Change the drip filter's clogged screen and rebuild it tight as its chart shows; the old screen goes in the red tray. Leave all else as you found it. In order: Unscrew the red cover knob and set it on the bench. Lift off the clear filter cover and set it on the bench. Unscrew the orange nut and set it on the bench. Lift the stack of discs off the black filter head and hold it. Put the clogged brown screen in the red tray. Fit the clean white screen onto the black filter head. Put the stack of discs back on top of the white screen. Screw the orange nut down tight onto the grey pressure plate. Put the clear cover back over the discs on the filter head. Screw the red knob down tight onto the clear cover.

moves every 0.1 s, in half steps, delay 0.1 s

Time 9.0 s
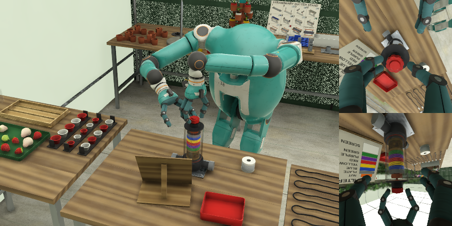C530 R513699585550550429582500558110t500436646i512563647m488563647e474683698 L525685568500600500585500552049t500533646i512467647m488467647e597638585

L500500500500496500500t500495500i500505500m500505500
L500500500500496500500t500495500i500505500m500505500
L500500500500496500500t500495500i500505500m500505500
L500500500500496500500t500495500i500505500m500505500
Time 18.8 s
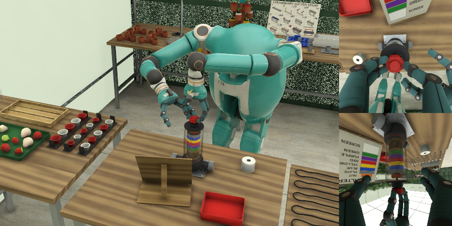C530 R513699585550550429582500558110t500436646i512563647m488563647e475683699 L525685568500600500406500533029t500524645i512477646m488478646e597637586

L504500498501382498500
L506500500501382498500
L504500501501382498500
L504500501501382498500
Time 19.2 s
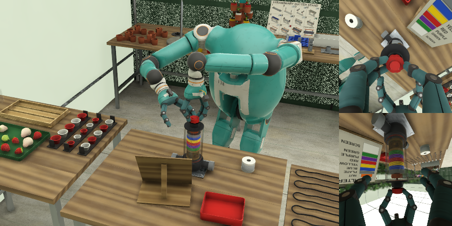C530 R513699585550550429582500558110t500436646i512563647m488563647e475683699 L524685568500600500414500449029t500524645i512477646m488478646e597636586

L504500501500384500500
L504500501500384500500e504488498
L504500501501382498500
L503500503501382498500
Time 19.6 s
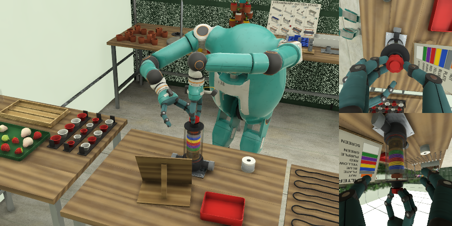C530 R513699584550550429582500558110t500436646i512563647m488563647e475683698 L525685568499600500485500401029t500524645i512477646m488478646e597635586

L503500503501384498500
L503500503501384498500
L502500504500382500500
L502500504500382500500
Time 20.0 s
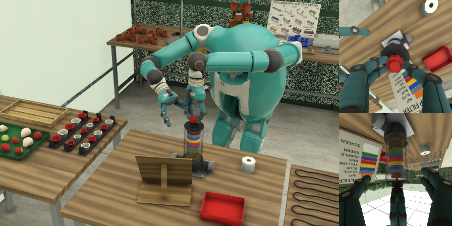C530 R513699584550550429582500558110t500436646i512563647m488563647e475683698 L525685568500600500566500425029t500524645i512477646m488478646e597634587

L500500503502392501500
L500500503502432501500
L500500503500476500500
hold
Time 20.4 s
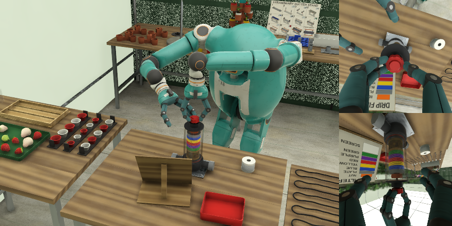C530 R513699584550550429582500558110t500436646i512563647m488563647e475683698 L525685568499600500599500488029t500524645i512477646m488478646e598632586

hold
Lt500488496i500509498m500508498
L500500503500504500500t500499500i500501500m500501500
L500500503500506500500t500501500i500499500m500499500
L499500502500514500500t500503500i500498500m500498500
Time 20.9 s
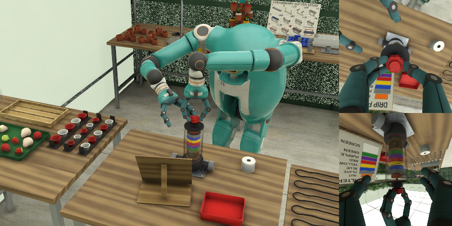C530 R513699584550550429582500558110t500436646i512563647m488563647e474683699 L525685568500600500599500489031t500525645i512476646m488477646e598632586

L499500502500554500500t500503500i500497500m500497500
L500500500500594500500t500505500i500494500m500494500
L500500500500614500500i500495500m500493500
L501500498500616500500t500503500
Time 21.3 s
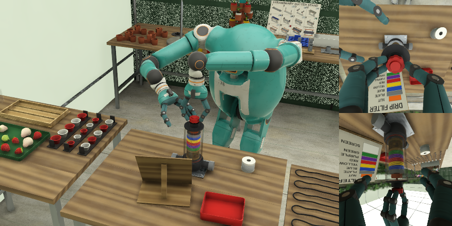C530 R513699585550550429582500558110t500436646i512563647m488563647e475683699 L525685568500600500588500453038t500529645i512473647m488474646e598633586

L500500500500618500500m500498500
L500500500500618500500t500501500i500499500
L500502500500618500500
L500500500500618500500
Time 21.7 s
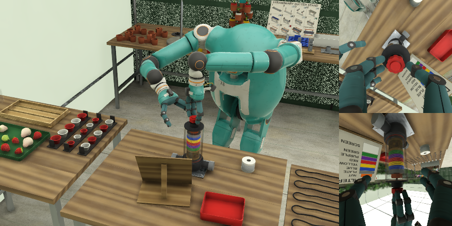C530 R513699585550550429582500558110t500436646i512563647m488563647e474683699 L525685568500600500519500402045t500532645i512469647m488469646e597634586

L500500500500618500500
L500500500499618502500
L500500500499618502500
L500500500500616500500
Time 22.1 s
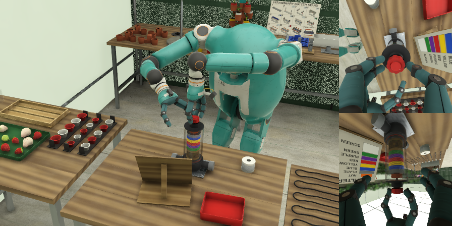C530 R513699585550550429582500558110t500436646i512563647m488563647e474683699 L525685568500600501436500423046t500532645i512469647m488469646e597636586

L500500500500616500500
L499500502499618502500
L500500500499618502500
L500500500500618500500
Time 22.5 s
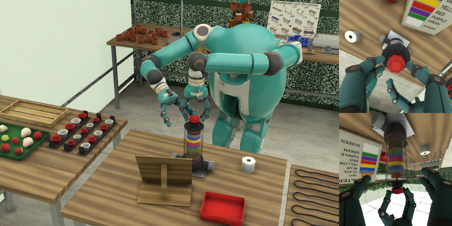C530 R513699585550550429582500558110t500436646i512563647m488563647e474683699 L525685568500600500400500500046t500532645i512469647m488469646e597636586

L500500500500618500500
L500500500500618500500
L500500500500618500500
L500500500499618502500
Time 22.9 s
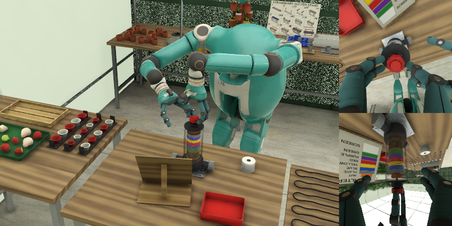C530 R513699585550550429582500558110t500436646i512563647m488563647e474683699 L525685568500600500437500577046t500532645i512469647m488469646e597637586

L500500500499618502500
L500500500500616500500
L500500500500616500500
L500500500500618500500
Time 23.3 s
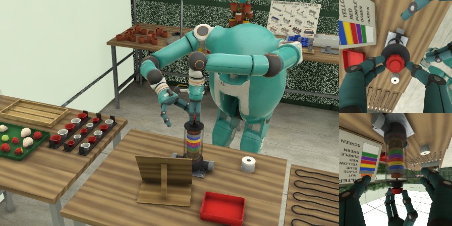C530 R513699585550550429582500558110t500436646i512563647m488563647e474683699 L525685568500600500519500598046t500532645i512469647m488469646e597638586

L500500500500618500500
L500500500500610500500
L500500500500568500500
L500500500500524500500
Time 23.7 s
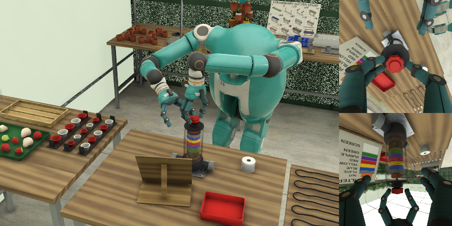C530 R513699585550550429582500558110t500436646i512563647m488563647e474683699 L525685568500600500587500549046t500532645i512469647m488469646e597638586

hold
hold
L500500500500498500500t500496500i500504500m500504500
L500500500500496500500t500495500i500505500m500505500
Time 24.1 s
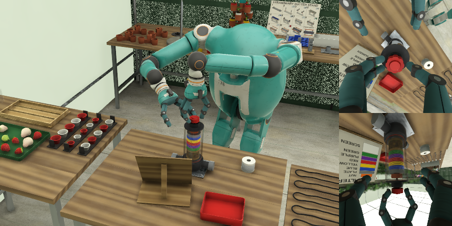C530 R513699585550550429582500558110t500436646i512563647m488563647e474683699 L525685568500600500592500540045t500532645i512469647m488469646e597638586

L500500500500496500500t500495500i500505500
L500500500500496500500t500495500i500505500m500505500
L500500500500494500500t500495500i500505500m500505500
L500500500500494500500t500495500i500505500
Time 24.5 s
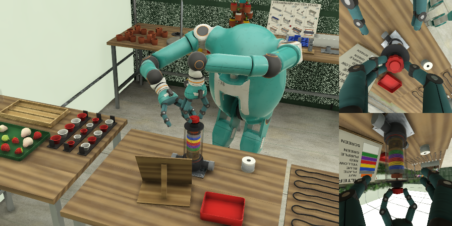C530 R513699585550550429582500558110t500436646i512563647m488563647e474683699 L525685568500600500591500542034t500526645i512475647m488474647e597638586

L500500500500496500500t500496499i500503499m500503499
L501502498500488500500t500487495i500510497m500509497
L500502500500448500500t500479491i500516494m500516494
L500500500500406500500t500477491i500518494m500517495
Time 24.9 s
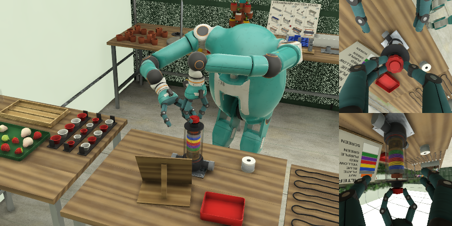C530 R513699585550550429582500558110t500436646i512563647m488563647e474683699 L525685568500600500586500552030t500524645i512476646m488476646e597638586

L500500500500388500500t500477491i500519494m500517495
L501498498500384500500
L501498498500382500500
L501500498500382500500
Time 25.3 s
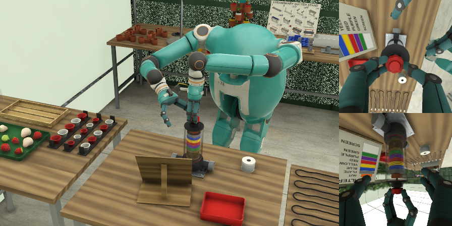C530 R513699585550550429582500558110t500436646i512563647m488563647e474683699 L525685568500600500520500598029t500523645i512476646m488477646e597638585

L501500498500382500500
L501500498500382500500
L503500500500382500500
L503498500501384498500
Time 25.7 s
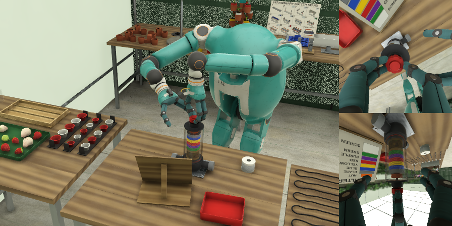C530 R513699585550550429582500558110t500436646i512563647m488563647e474683699 L525685568500600499437500577029t500523645i512477646m488477646e597637586

L503500500503384500500
L503500500500382500500
L503500500500382500500
L503500500500382500500
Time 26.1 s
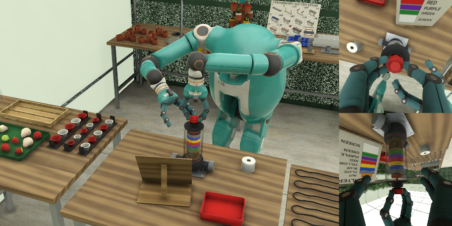C530 R513699585550550429582500558110t500436646i512563647m488563647e474683698 L525685568500600499400500501029t500524645i512477646m488478646e597637586

L504500501500382500500
L503500503501384498500
L502500501503384500500
L502500501502382501500
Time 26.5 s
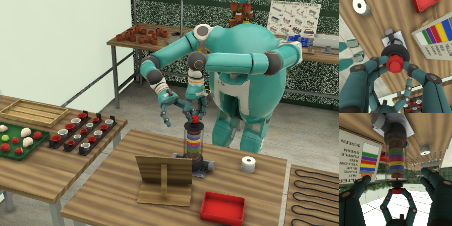C530 R513699584550550429582500558110t500436646i512563647m488563647e474683699 L525685568500600500436500424029t500524645i512477646m488478646e597636586

L503500503500382500500e503488500
R500500500 L502500501501384498500
L502500501501384498500
L500500503500382500500
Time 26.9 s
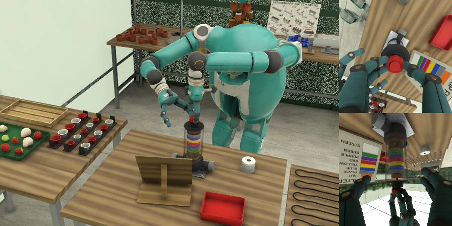C530 R513699584550550429582500558110t500436646i512563647m488563647e474683698 L525684568500600500518500402029t500524645i512477646m488477646e597634586

L500500503500382500500
L502500501500384500500
L502500501500384500500
L500500500500390500500
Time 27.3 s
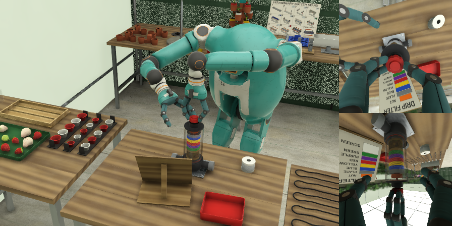C530 R513699584550550429582500558110t500436646i512563647m488563647e474683698 L525684568500600500587500451029t500523645i512477646m488477646e597633587

L500500500502430501500
hold
L500500500500496500500
hold
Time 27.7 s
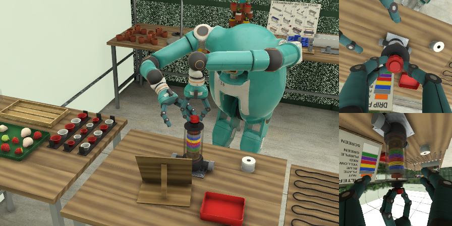C530 R513699585550550429582500558110t500436646i512563647m488563647e474683698 L525684568500600500600500490029t500523645i512477646m488477646e598632586

hold
L500500500500502500500t500482494i500514496m500512497
L500500500500504500500t500494498i500505499m500504499
L500500500500504500500t500501500i500499500m500499500
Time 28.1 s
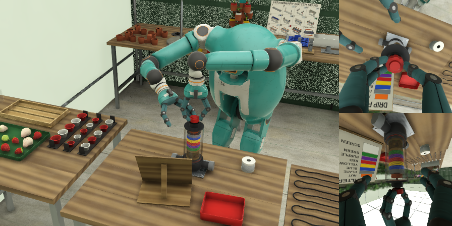C530 R513699585550550429582500558110t500436646i512563647m488563647e474683698 L525684568500600500599500490030t500524645i512477647m488477646e597632587

L500500500500512500500t500502500i500498500m500498500
L500500500500552500500t500503500i500497500m500497500
L500500500500594500500t500504500i500496500m500496500
L500500500500614500500t500506500i500495500m500494500
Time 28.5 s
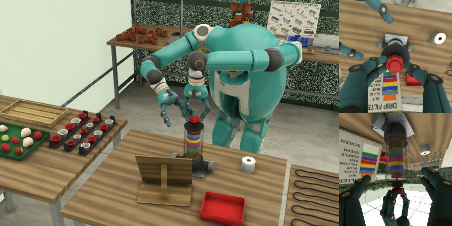C530 R513699584550550429582500558110t500436646i512563647m488563647e474683698 L525684568500600500593500463036t500527645i512474647m488474646e597633587

L500500500500618500500m500496500
L500500500500618500500
L500500500499618502500m500499500
L500500500499618502500
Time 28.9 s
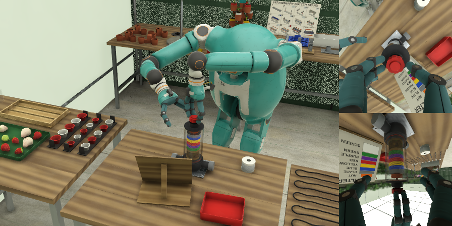C530 R513699585550550429582500558110t500436646i512563647m488563647e474683698 L525684568500600500531500405045t500532645i512469647m488470647e597634586

L500500500500618500500
L500502500498618499500
L500502500498618499500
L500500500500618500500
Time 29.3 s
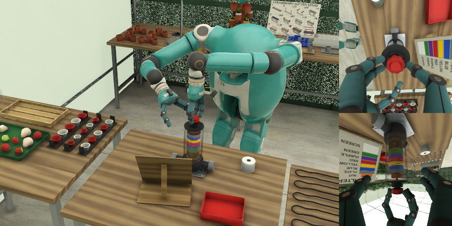C530 R513699585550550429582500558110t500436646i512563647m488563647e474683698 L525685568500600500446500416046t500532645i512469647m488469647e597635586

L500498500500618500500
L500500500500618500500
L500500500500618500500
L500500500500616500500
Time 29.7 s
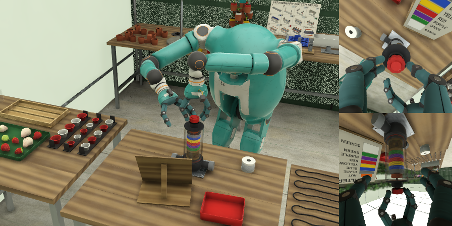C530 R513699585550550429582500558110t500436646i512563647m488563647e474683698 L525684568500600500401500489046t500532645i512469647m488469647e597636586

L500500500499618502500
L500502500500618500500
L500500500500618500500
L499500502500618500500
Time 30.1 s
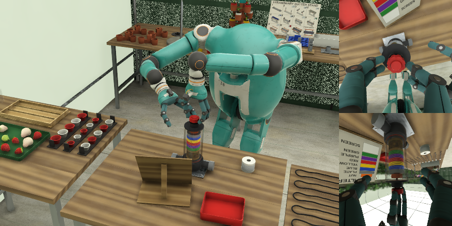C530 R513699585550550429582500558110t500436646i512563647m488563647e474683698 L525684568500600500428500570046t500532645i512469647m488469647e597637586

L500500500500618500500
L500500500500618500500
L500500500500616500500
L500500500500616500500
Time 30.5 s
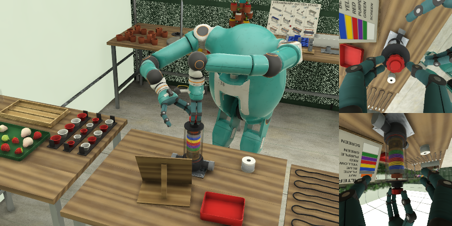C530 R513699585550550429582500558110t500436646i512563647m488563647e474683698 L525684568500600500509500600046t500532645i512469647m488469647e597638586

L500500500500618500500
L500500500499618502500
L500500500499610502500
L500500500500568500500
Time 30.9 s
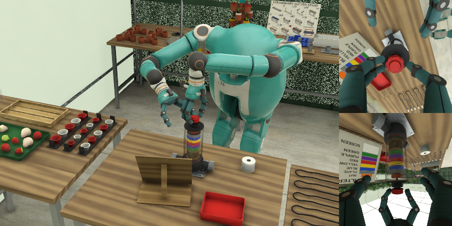C530 R513699585550550429582500558110t500436646i512563647m488563647e474683698 L525684568499600500582500557046t500532645i512469647m488469647e597638585

L500500500500524500500
L500500500500504500500
hold
Lt500496500i500505500m500504500
L500500500500498500500t500495500m500505500
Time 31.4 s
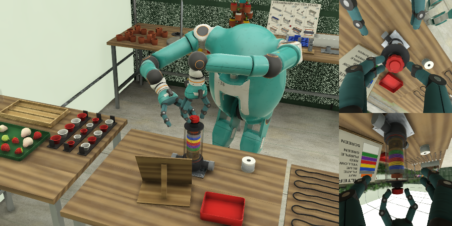C530 R513699585550550429582500558110t500436646i512563647m488563647e474683698 L525684568500600500592500539046t500532645i512469647m488469647e597638585

L500500500500496500500i500505500m500505500
L500500500500496500500t500495500i500505500m500505500
L500500500500496500500t500495500i500505500m500505500
L500500500500494500500t500495500i500505500m500505500
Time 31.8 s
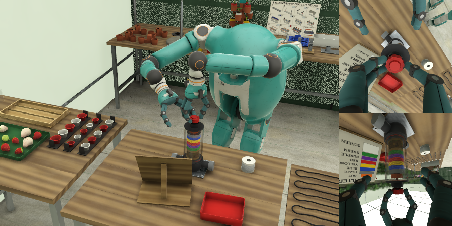C530 R513699585550550429582500558110t500436646i512563647m488563647e474683698 L525684568500600500591500541035t500527645i512475647m488474647e597638585

Lt500497499i500503499m500503499
L500500500500496500500t500488496i500510497m500510497
L500500500500488500500t500479492i500516494m500516494
L500500500500448500500t500477491i500518494m500518494
